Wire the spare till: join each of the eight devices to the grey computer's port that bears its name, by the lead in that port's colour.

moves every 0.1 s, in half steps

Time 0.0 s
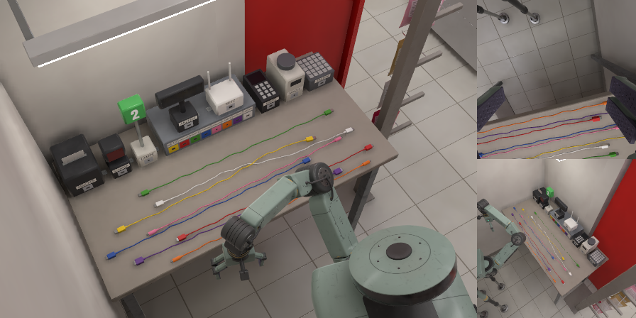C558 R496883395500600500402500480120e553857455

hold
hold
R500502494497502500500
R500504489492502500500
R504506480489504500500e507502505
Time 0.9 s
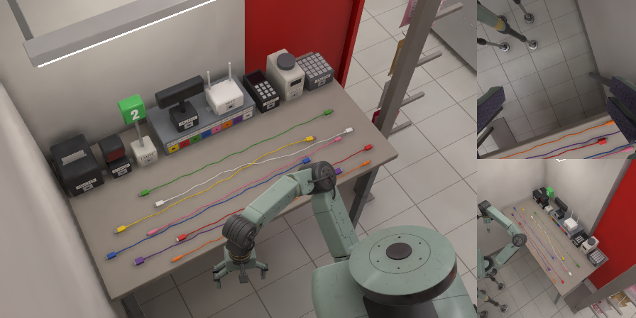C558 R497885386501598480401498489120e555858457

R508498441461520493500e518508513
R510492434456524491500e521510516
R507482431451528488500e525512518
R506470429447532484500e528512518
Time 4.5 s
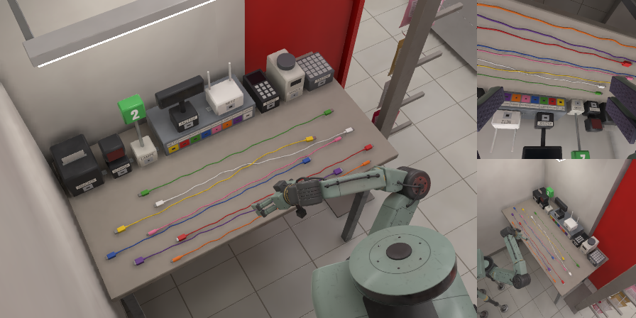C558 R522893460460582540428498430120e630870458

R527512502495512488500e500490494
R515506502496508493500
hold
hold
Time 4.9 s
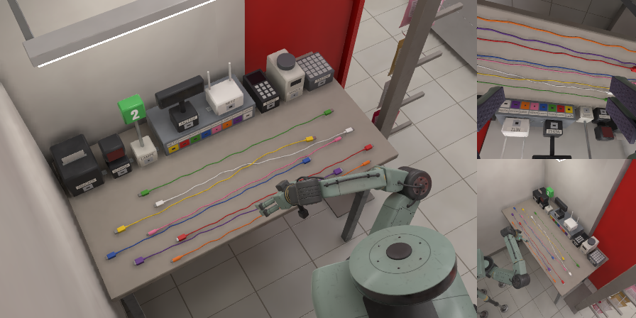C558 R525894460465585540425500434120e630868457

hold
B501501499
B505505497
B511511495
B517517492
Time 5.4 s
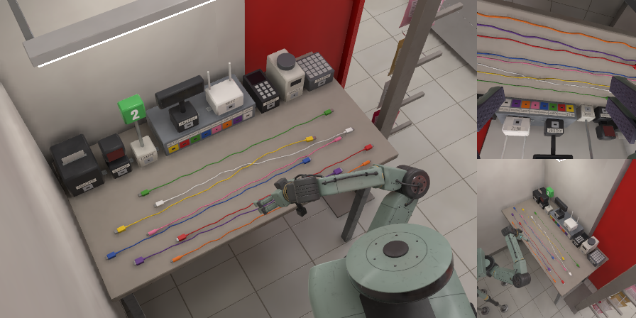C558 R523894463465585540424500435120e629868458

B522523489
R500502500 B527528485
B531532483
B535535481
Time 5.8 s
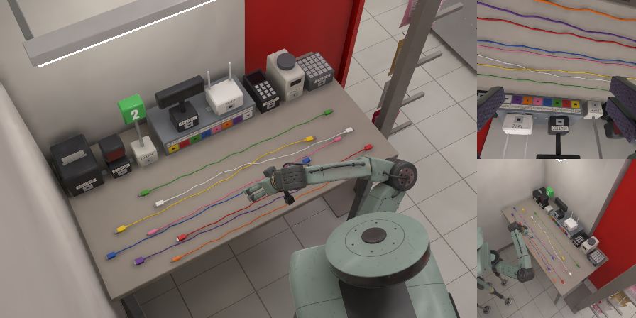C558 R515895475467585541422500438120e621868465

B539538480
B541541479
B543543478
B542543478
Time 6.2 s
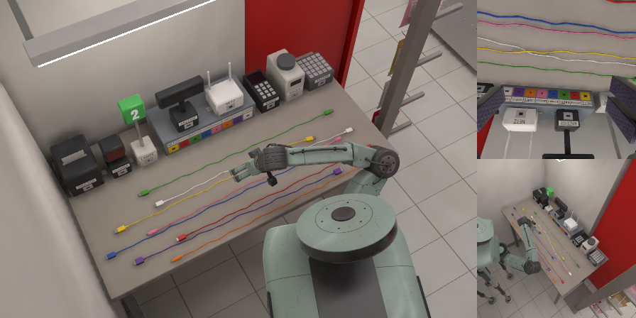C558 R504895494470585543418500443120e610868477

B543543477
B542542477
B541540479
B538538480
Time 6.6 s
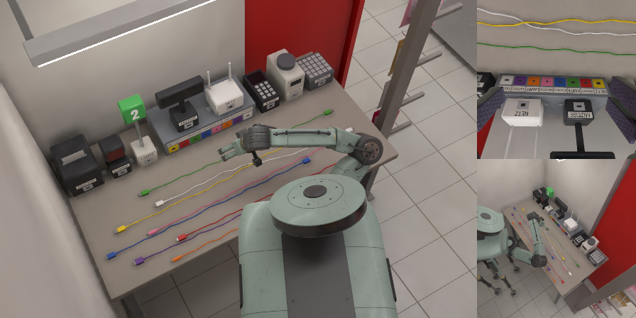C558 R494895513473585545414500448120e598868490

B534534482
B530531484
B525526487
B520521489
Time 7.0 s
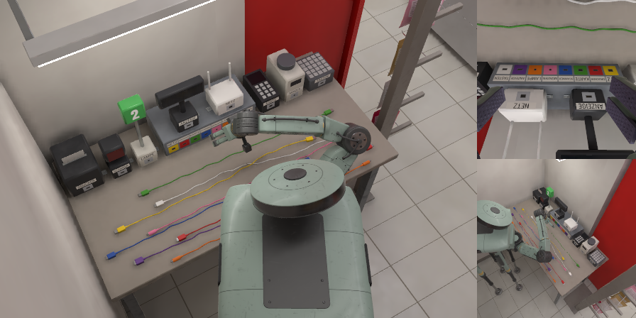C558 R488895527475585546412500452120e590868500

B515515492
B509509495
hold
hold
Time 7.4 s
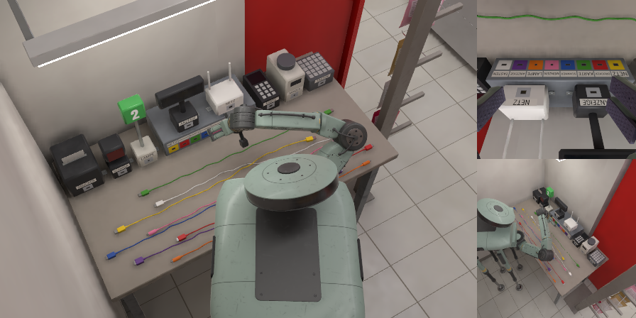C558 R486895531475585547412500453120e588868504

hold
hold
hold
R487506495499492499460e489518524
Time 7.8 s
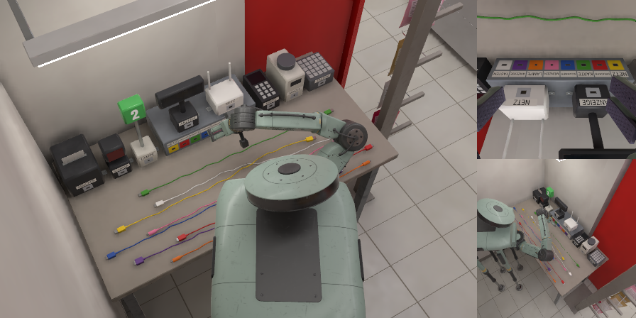C558 R486895531475585547412500453120e588868503

R474512486496484498460e474534546
R456520478494474497460e465532551
R444524475493468495460
R437526471495464494460
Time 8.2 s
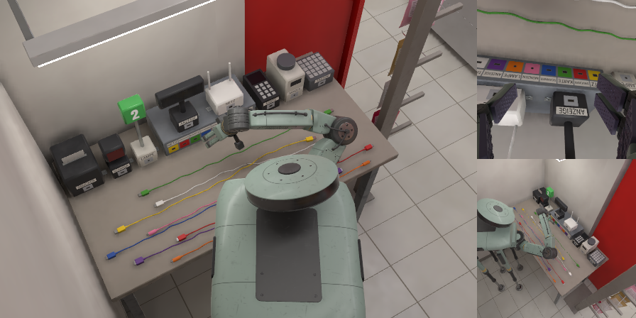C558 R477899526469587538422500437092e582874513

R436528469495462494460
R435528468495462494460
R436526469495462494460
R437526471495462494461
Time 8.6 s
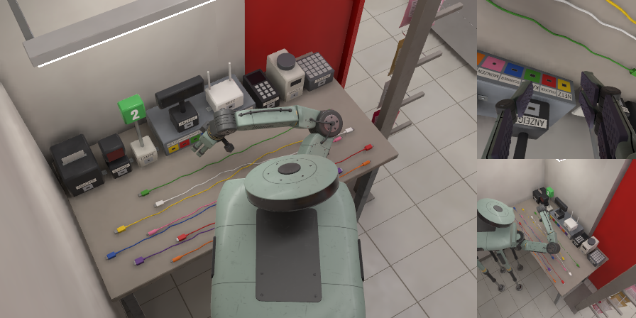C558 R463904520465590525442501418056e570876521

R437528471495462494500e441512533
R436528469495462494500e438508530
R436526469496462493500
R437526471498464491500
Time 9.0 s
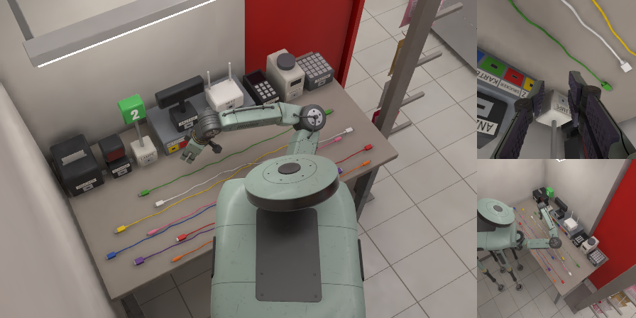C558 R450910514465593513467500406030e557878528

R437528471498464491500
R436528469498462491500
R439526469499462493500
R439526469499462493500e425510513
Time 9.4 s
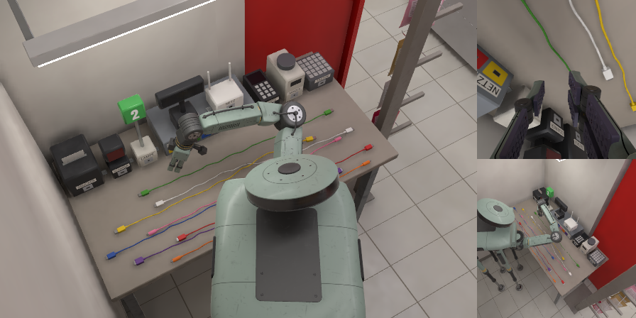C558 R437916507469595502493500400030e541881532

R440526471499464493500e426510508
R439526472500464492500e423510506
R442526472502464493500e423514503
R442526472502466493500e425512499
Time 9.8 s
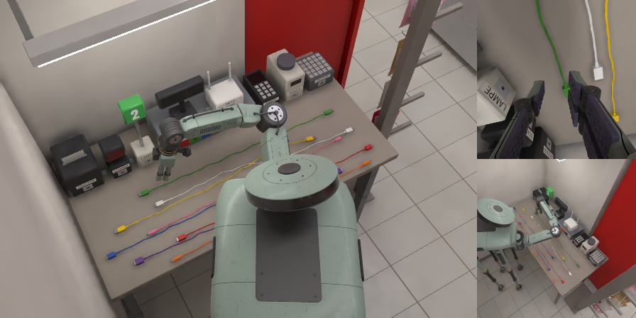C558 R425921501475597495519500402030e525883534

R446526474502468493500e431512496
R451524477503470494500e434510493
R454522480502472496500e441510492
R458518481502476496500
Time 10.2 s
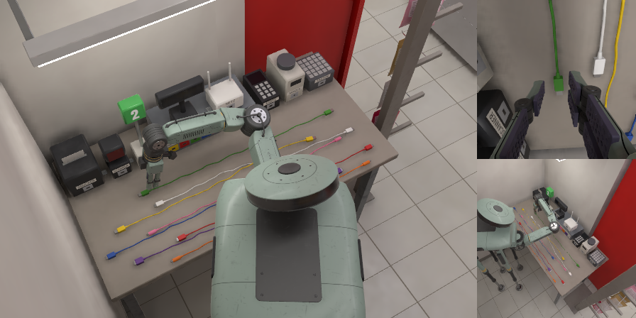C558 R415926497481598491539499408030e511885532

R467516485502480496500
R481510491501488499500
R493504495
hold
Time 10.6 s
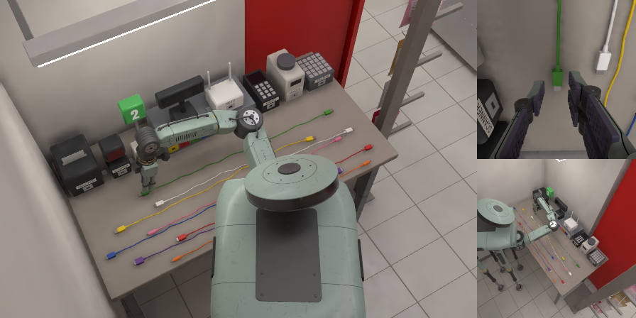C558 R411928495483598491546500411030e504887531

hold
R500512500500500500496
R501526499
R501538499
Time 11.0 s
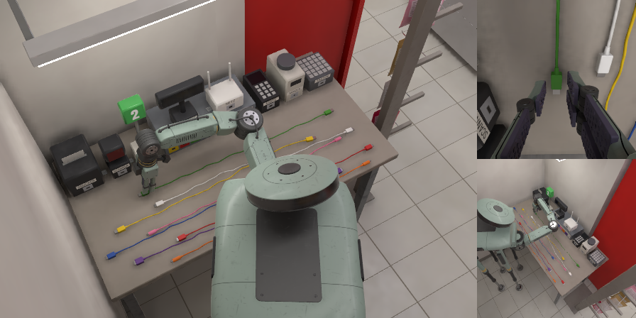C558 R411932495483598491546499411026e505888531

R501538499
R503534500
R503528500501500501473
R500516500
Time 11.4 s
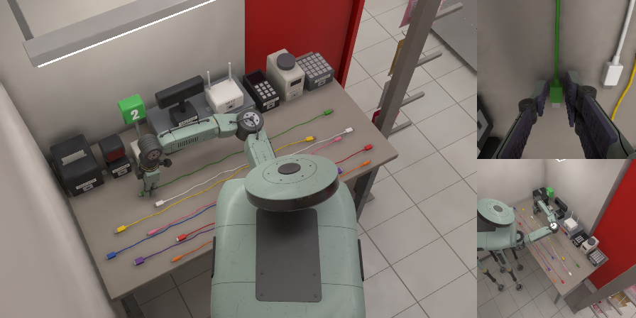C558 R412938495483598491546500411020e505892532

R497506500500500500500
R497500500
hold
hold
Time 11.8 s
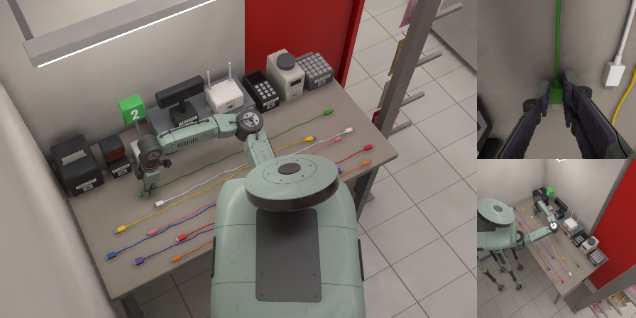C558 R411938495483598491546500411016e505892532

R499496499e501490499
R500478500
R501454501500502500500
R507438505500512500500
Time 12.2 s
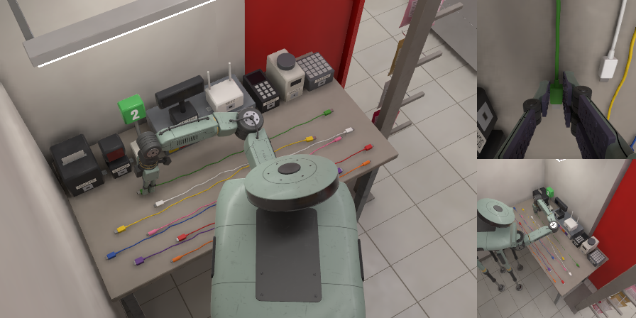C558 R412932495483598491545500411015e505889532

R512438510500522500500
R516456515500532500500e520464495
R519476518500536500500e528470498
R522486518500538500500e530476500
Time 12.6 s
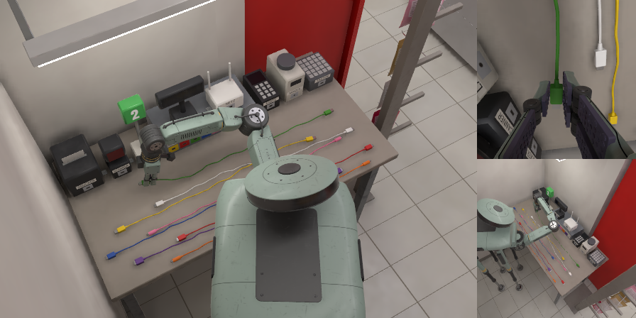C558 R415924498481598496523500403015e509883531

R522488518500538500500e527480500
R523488519499540499500e526478498
R523490519499540499500
R522488521500540500500
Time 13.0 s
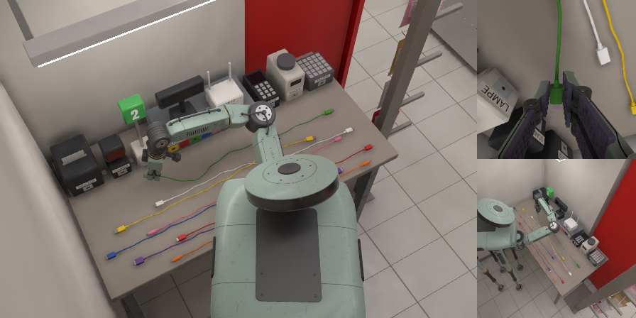C558 R420922502481598501495500400015e515878531

R523490519501538499500
R529492522501538499500e524504505
R534494525500538500500e528516510
R544498533500540500500
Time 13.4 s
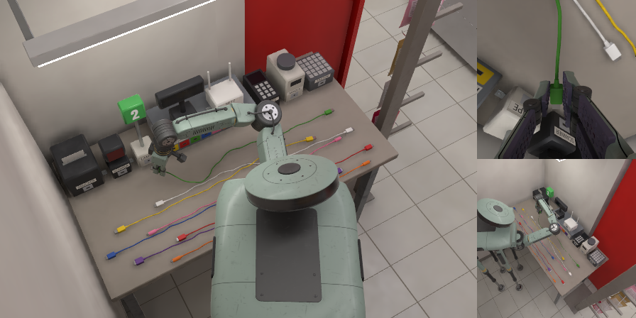C558 R426920507482598506467500405015e520878532

R553500533500540500500
R562504538500540500500
R573508544499540499500
R583512548499538499500e585498495
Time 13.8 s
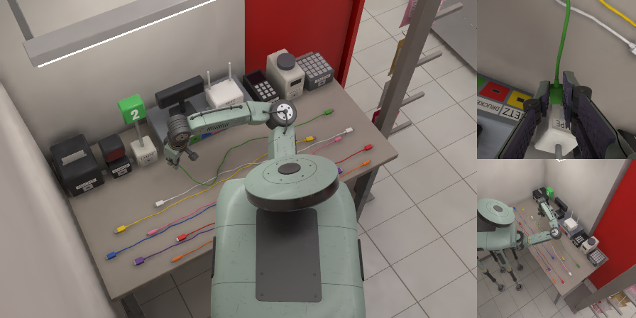C558 R440921515484598511442500419015e533878532

R591516554500538497500e595500491
R597520558501538499500e598506485
R590522559500536500500e591512484
R564526558500534500500
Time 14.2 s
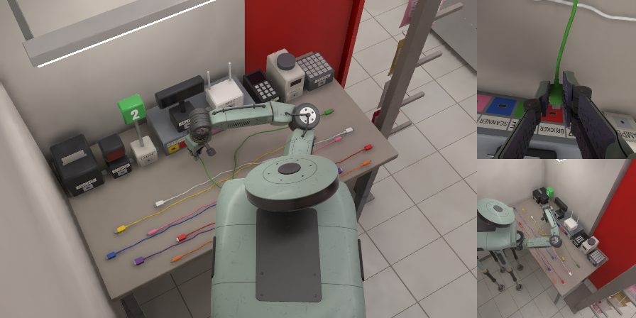C558 R458925527487598515422499437015e553880529

R539530557500532497500
R512534551500526497500
R496530542500520500500
R491518525501512501500
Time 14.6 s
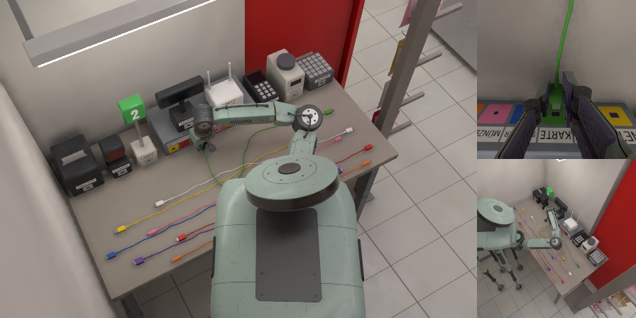C558 R461932537491598516412500452015e556882529

hold
hold
hold
R494500511
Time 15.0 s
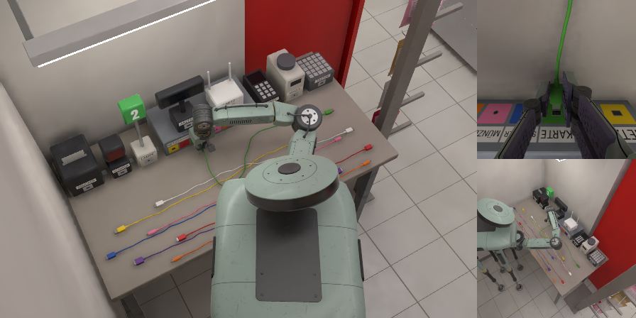C558 R460932537491598517412500452015e556882530

R489500521
R486500526
R486500524
R486500526e486496502
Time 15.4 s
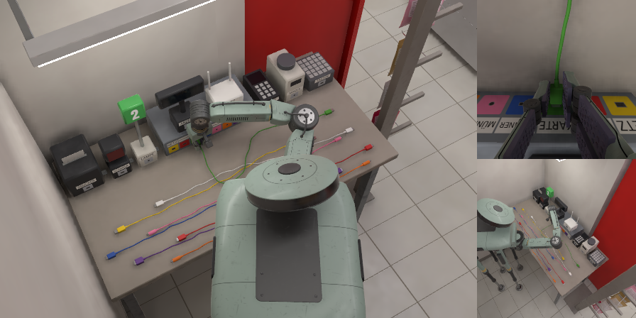C558 R458932542491598516412500452015e553883531

R486500526
R489500524
hold
R497500508
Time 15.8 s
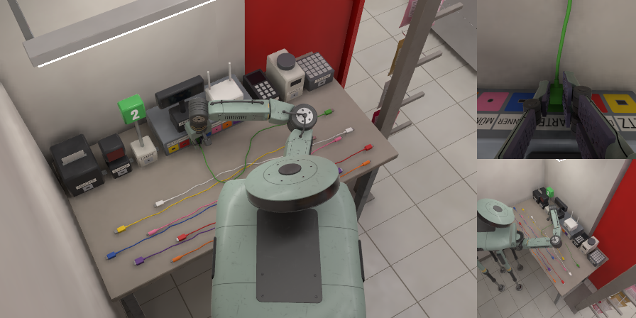C558 R457932543492599515413500451015e552883531

R501500499
R503500497
hold
hold
hold
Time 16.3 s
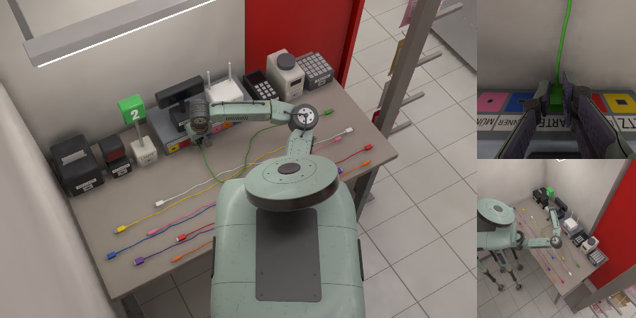C558 R457932543490598517412500452015e553883531

R501498499500500500510
hold
hold
hold
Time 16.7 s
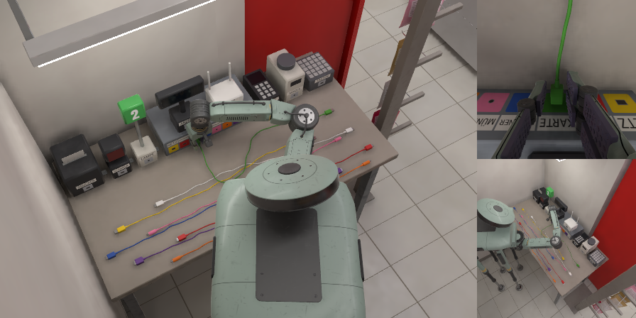C558 R458932542490598517412500452025e553883530

R502490496
R506472489
R514454474500496500500
R523444454500486500500e520472484
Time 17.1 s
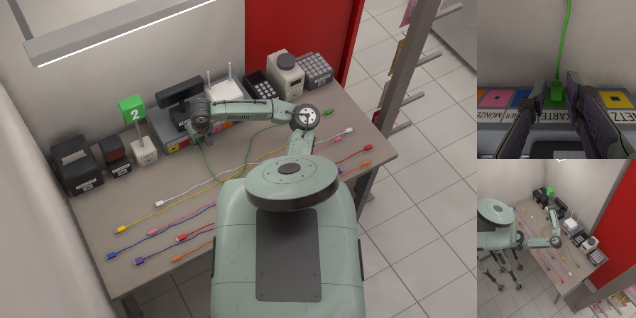C558 R459927540490598517413500451025e554881529

R526448437500476500505
R523462430500470497500
R508480435499464499500
R489492444499462499500
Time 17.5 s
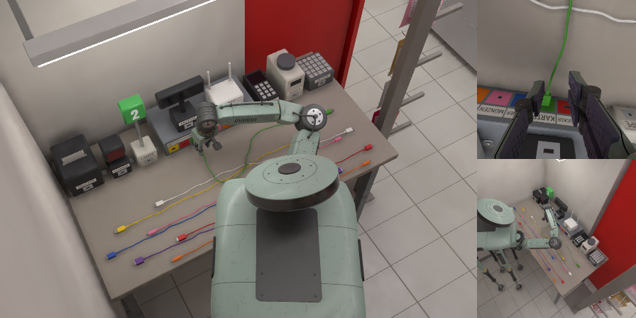C558 R463918527487598515424500434031e559878527

R475500452499462499500
R466504455499462499500
R461506457500464500500e466506513
R461508457499464501500e461506511
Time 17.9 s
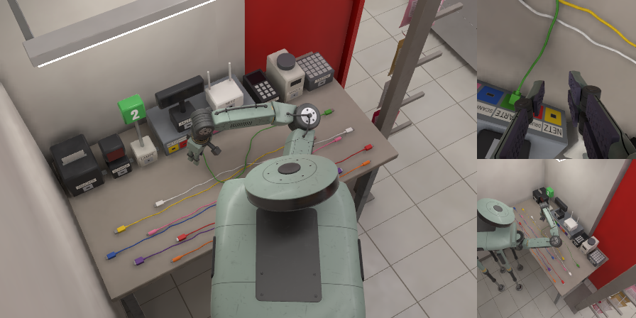C558 R457919517484598511445500417030e552880530

R462508459500462500500
R462506459500462500500
R460506460500464500500
R462506459499464501500
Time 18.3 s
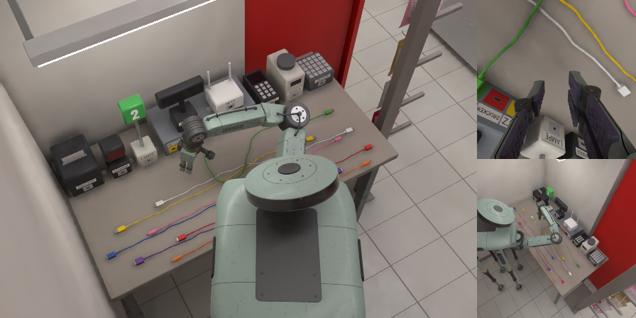C558 R449920508482598507469501405030e543882532

R462506459499462501500
R462506459500462500500
R461506457500462500500e450506505
R461506457500464500500e449506504
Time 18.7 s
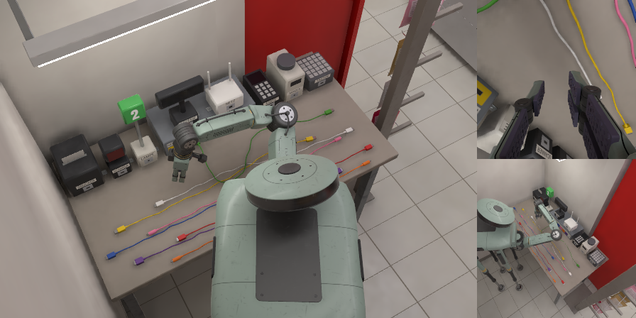C558 R441921500481598501496500400030e533884534

R465508462500466500500e453508502
R466510463499466501500e452512501
R466512463499466501500e456510500
R469512466500470500500e459510500
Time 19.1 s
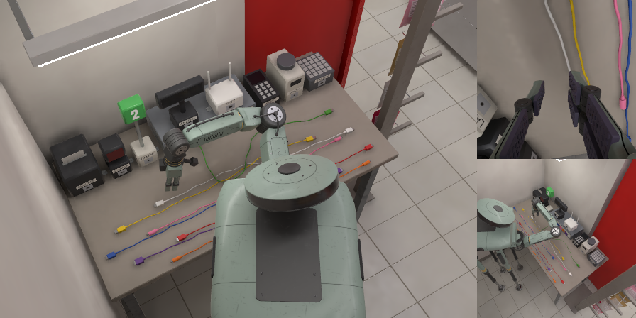C558 R434923492482598496520500402030e523886534

R470516468500472500500
R471516469500472500500
R476516474499474501500
R478514477499478501500
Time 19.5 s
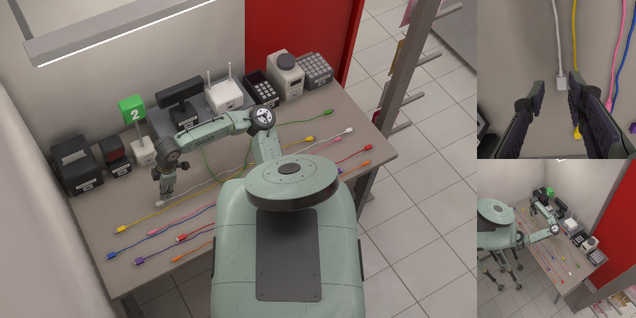C558 R428927485483598492539500408030e514889534

R484510482500486500500
hold
R500500497501498501500
hold
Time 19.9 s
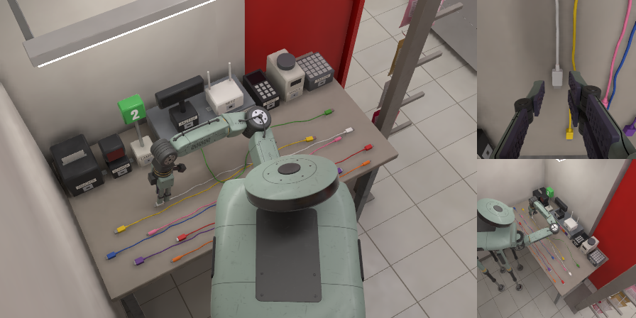C558 R426928483483598492545500411030e511890533

R500500500
R500508500500500500493
R500520500
R500532500
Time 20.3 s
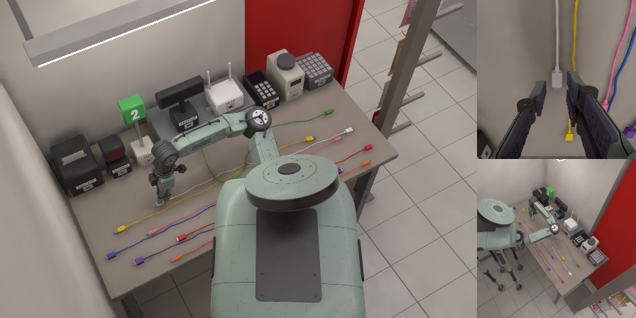C558 R426930483483598492546500411023e512891534

R499540501
R500540500
R500534500e503514503
R500522500e504504502
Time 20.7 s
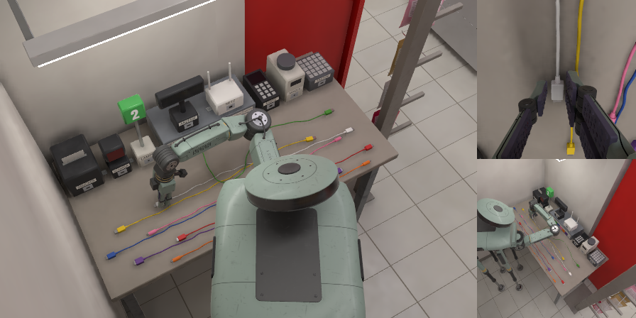C558 R426937483483598492546500411023e512895534

hold
hold
hold
R499500499500500500476
hold
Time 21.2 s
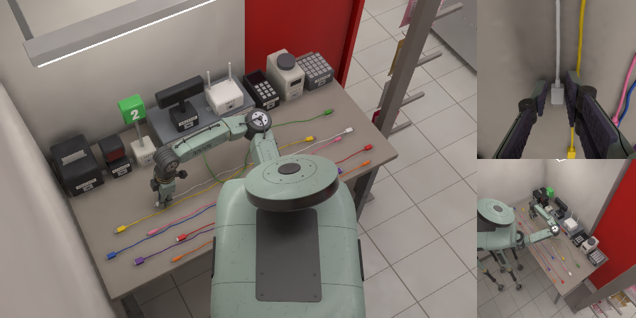C558 R426939483483598492545500411023e512895534

R500500500
hold
hold
hold
